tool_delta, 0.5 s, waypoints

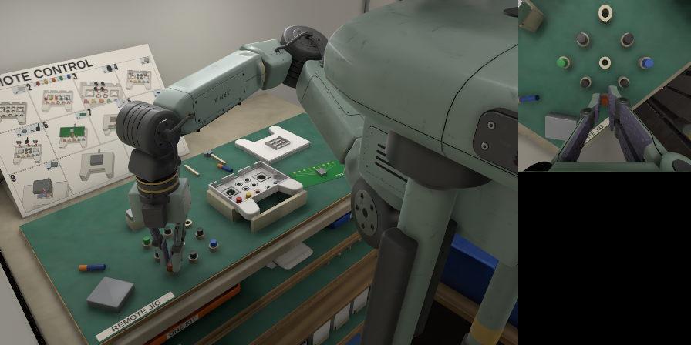R -160 505 533, 0 100 0, 100 0 -7, 11. Base. Camera 551, -1 53 85, 100 1 0

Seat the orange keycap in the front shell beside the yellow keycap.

R522515473501501509497 B500500500
